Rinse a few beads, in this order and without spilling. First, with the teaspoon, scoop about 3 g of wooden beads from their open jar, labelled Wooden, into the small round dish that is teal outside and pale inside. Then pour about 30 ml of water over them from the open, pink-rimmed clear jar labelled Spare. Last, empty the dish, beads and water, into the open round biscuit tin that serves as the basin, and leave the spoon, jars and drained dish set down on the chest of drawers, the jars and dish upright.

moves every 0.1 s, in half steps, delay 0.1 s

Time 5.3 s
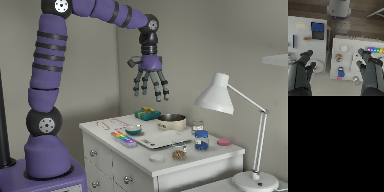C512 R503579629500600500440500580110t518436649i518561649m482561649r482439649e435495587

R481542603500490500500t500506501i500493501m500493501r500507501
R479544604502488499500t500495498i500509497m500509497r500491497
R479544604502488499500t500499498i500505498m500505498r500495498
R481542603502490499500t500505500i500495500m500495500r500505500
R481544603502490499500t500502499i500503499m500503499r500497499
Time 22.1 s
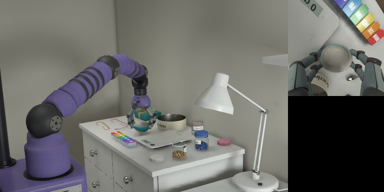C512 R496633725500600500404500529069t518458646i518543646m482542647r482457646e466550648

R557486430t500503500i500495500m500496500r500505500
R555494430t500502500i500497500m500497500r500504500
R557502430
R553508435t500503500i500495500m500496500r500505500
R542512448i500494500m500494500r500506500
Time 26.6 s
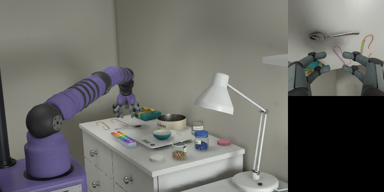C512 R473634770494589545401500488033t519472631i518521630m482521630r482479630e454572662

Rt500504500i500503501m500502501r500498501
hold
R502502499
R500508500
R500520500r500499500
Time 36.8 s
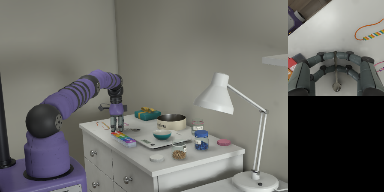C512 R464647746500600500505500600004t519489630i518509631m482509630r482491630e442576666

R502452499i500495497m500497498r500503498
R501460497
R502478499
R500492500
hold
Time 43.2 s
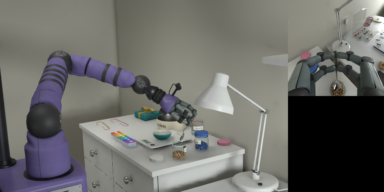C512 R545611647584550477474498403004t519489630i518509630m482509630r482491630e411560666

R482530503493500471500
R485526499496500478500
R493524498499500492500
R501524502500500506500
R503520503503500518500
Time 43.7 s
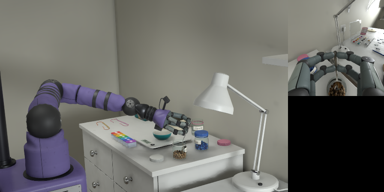C512 R542618646591533474473499404004t519489630i518509630m482509630r482491630e404578669

R503516501505500526500
R502514499508500531500
R504512499506500534500
R507506497506500534500
R514502497506500534500
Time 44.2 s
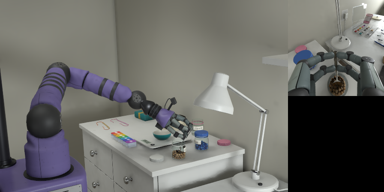C512 R543623647579557477474497404004t519489630i518509630m482509630r482491630e417555665

R519498495506500534500
R523496493506500534500
R523496493508500533500
R523496493507500529500
R519492495503500520500
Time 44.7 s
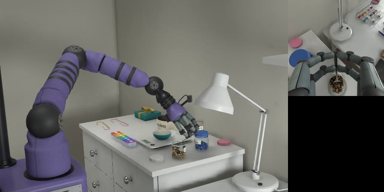C512 R548624646556580481475495403004t519489630i518509630m482509630r482491630e436542657

R516490496502500510500
R514492497502500506500
R515490494503500507500
R517488494504500509500
R518490496502500512500
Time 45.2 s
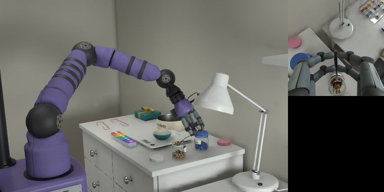C512 R552621645547587484476495403004t519489630i518509630m482509630r482491630e444540654

R518494497502500516500
R518496497504500522500
R516504496506500528500
R514512497508500531500
R511516496508500531500
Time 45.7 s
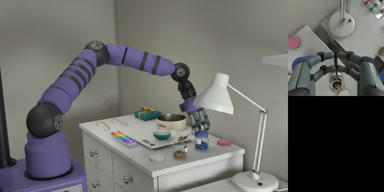C512 R556621644529595487477493403004t519489630i518509630m482509630r482491630e460542647

R507516495507500529500
R506512500506500521500
R503510503503500514500
hold
R501500502
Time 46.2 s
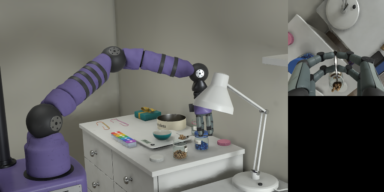C512 R558625643508599491478493403004t519489630i518509630m482509630r482491630e471546642

hold
R497498499
R499498498
R503500497
hold
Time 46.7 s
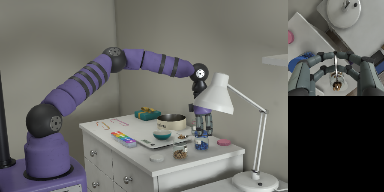C512 R557625644509599491478493403004t519489630i518509630m482509630r482491630e471546642

R501498497
hold
hold
R497496499
R494492502
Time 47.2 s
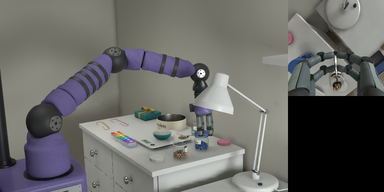C512 R558625643509599491478493403004t519489630i518509630m482509630r482491630e471546642

R492484514499498498500
R489480528499496496500
R485484546500492496500
R483490562501488497500e478508521
R484494570499488498500e482516522
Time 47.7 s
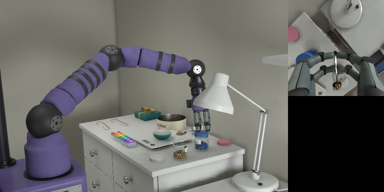C512 R555621652512599492482494402004t519489630i518509630m482509630r482491630e466545645

R484498572499488498500
R483498568499488498500
R481500569499488498500
R481502569501488497500
R483502568501488497500
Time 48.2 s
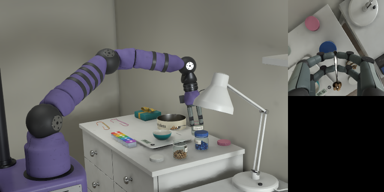C512 R550621671515599492494493400004t519489630i518509630m482509630r482491630e463549649

R480504567501488497500
R478508568501488497500
R478510568500490496500
R480512565500490496500
R479508559502490493500
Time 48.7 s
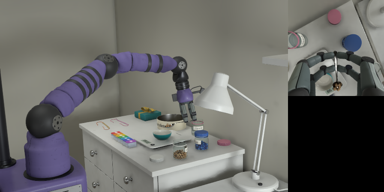C512 R544623693519598494505493400004t519489630i518509630m482509630r482491630e461556653

R480504548502490489500
R480500537503492484500
R482496526505496479500e435490526
R482492513505498473500t500504497i500493495m500497499r500503499
R481490505504498466500
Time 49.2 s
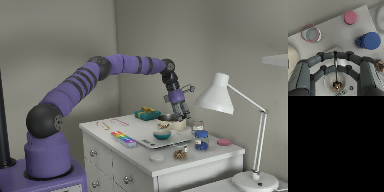C512 R540624702533594498510495401004t519489630i518509630m482509630r482491630e447554660

R480486499504498464500t500505496i500492495m500496498r500505498
R480484497504500466500t500506496i500491494m500495497r500506497
R478484498506500466500
R477484496506500464500
R474484495506502464500
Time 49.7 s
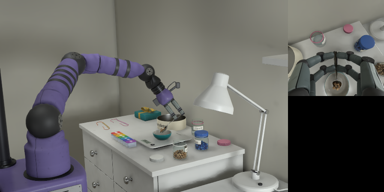C512 R535619702562578503510496401004t519489630i518509630m482508630r482491631e421552664

R474482495506502464500
R475482496504500464500
R475482496504500464500
R478484498503500469500
R482486498504500475500
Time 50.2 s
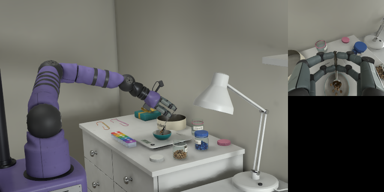C512 R529613701586550506508498400004t519489630i518509630m482508630r482491631e399564666

R490490497
R497494499500500496500
hold
R500498500i500491495m500494496r500507496
hold
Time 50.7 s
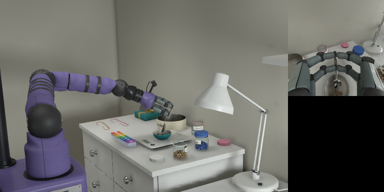C512 R528612701589545507508499400004t519489630i518509630m482508630r482491631e396568666

hold
hold
R504494500500502504500
R512484498499502509500
R526470484497504514500
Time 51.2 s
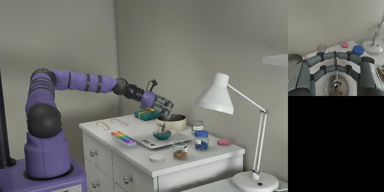C512 R529610701588548506507498400004t519489630i518509630m482508630r482491631e398565666

R538462464496506518500
R537468439499510515500
R532478415500516511500
R528484408498518507500
R528488408500518504500
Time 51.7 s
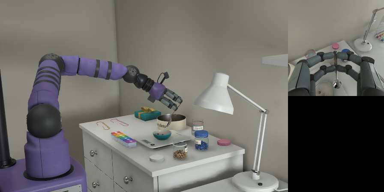C512 R538603682581558495496497400004t519489630i518509630m482508630r482491631e408551663

R526494411500516504500
R525498414500516504500
R524502416500516504500
R522504421500514504500
R521504424501514502500
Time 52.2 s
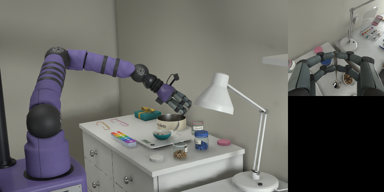C512 R545603656577562482480497402004t519489630i518509630m482508630r482491631e416544660

R521504430501514502500
R515504449499510503500
R509504467501506502500
hold
R500498496t500506497i500492496r500508495
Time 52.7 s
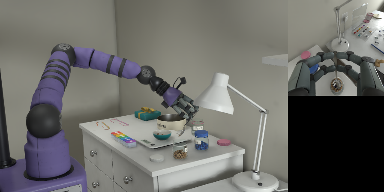C512 R548604645575563478474497404004t519489630i518509630m482508630r482491631e421542659

hold
hold
hold
hold
R498506501499498496500
R496514501499496492500
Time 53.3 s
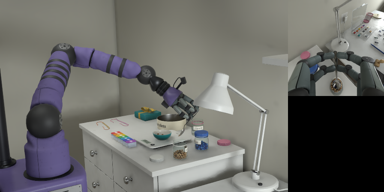C512 R548604645575562478474497403004t519489630i518509630m482508630r482491630e420543660

R493528505501494485500
R489540504502492476500
R481542505498494471500
R478536504495496470500
R482532504494498472500
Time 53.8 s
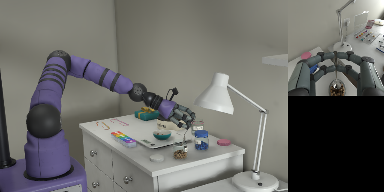C512 R544614647588543482479500402004t519489630i518509630m482508630r482491630e413554664

R489526500497500480500
R496524500500500494500
R500524500501500508500
R502520499503500518500
R502516499505500526500
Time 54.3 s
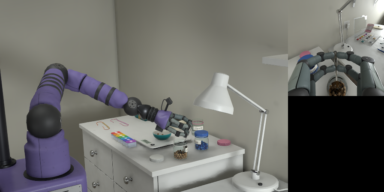C512 R543621647588543482479500402004t519489630i518509630m482508630r482491630e412559666

R503512497508500531500
R504510499506500534500
R508506499506500534500
R515502499506500534500
R521496494506500534500
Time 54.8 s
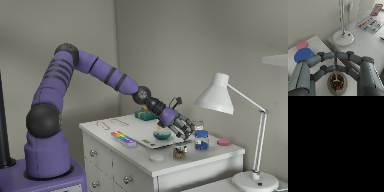C512 R545624647570570485479500402004t519489630i518509630m482508630r482491630e428540657

R522492496508500533500
R520488497505500526500
R518486496504500518500
R516486496504500511500
R516488496502500506500
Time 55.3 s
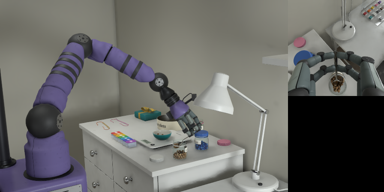C512 R550621645556582489479501402004t519489630i518509630m482508630r482491630e440532650

R514490497500500506500
R514490497501500508500
R518494496503500514500
R519498495504500518500
R520502497505500524500
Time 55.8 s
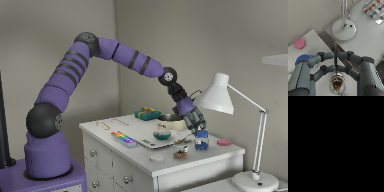C512 R554620645547588490479500402004t519489630i518509630m482508630r482491630e448532646

R520504497506500528500
R519508495508500531500
R514512497508500533500
R512516498508500531500
R509520496507500529500
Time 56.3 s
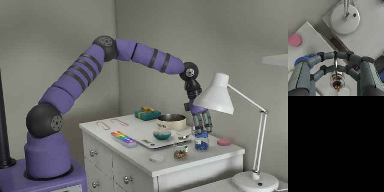C512 R558623644519598496479500402004t519489630i518509630m482508630r482491630e467537639

R507514497504500522500
R504508499503500514500
hold
hold
hold
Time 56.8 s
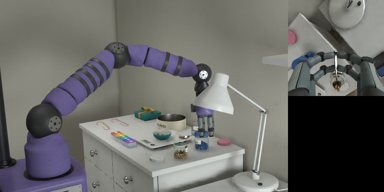C512 R558625644507600498479500402004t519489630i518509630m482508630r482491630e474541636

hold
R500496500
R498492501
R492484514499496498500
R487480528499494496500
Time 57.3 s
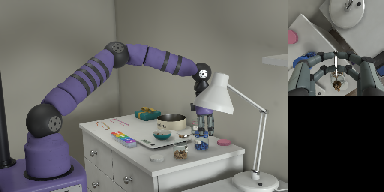C512 R558623645508600499480500402004t519489630i518509630m482508630r482491630e473540636

R484484549499492496500t500505497i500492497m500493495r500508494
R483492564499490496500
R484496570499488498500
R483496568501488497500
R483498568501488497500
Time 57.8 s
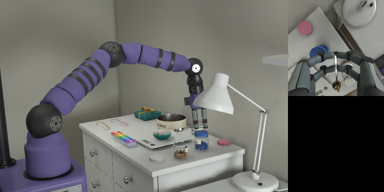C512 R554621662511599499490500401004t519490630i518509631m482508630r482491630e468541641

R482498571501488497500
R484502570499488498500
R485504568499488498500
R485506568501488497500
R483508568501488497500
